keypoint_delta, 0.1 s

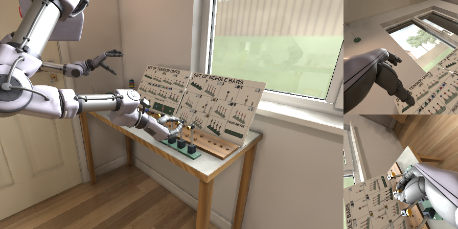R 27 306 709, 71 0 70, 45 76 -46, 8, tips 15 34 124, 21 56 125, 5 58 126, -12 41 58, -27 39 53. L -311 136 1174, 87 37 32, -39 92 1, 96, tips 15 12 123, 26 -105 124, 5 -106 125, -16 -106 122, -40 -102 103. Base. Camera 434, 0 35 94, 100 -1 0

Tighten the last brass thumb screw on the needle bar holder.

R500500500504507496496494504t500502500i500499500m500498499r500500503l500499502 L500500500500500501500500501t500500500i500500500m500500500
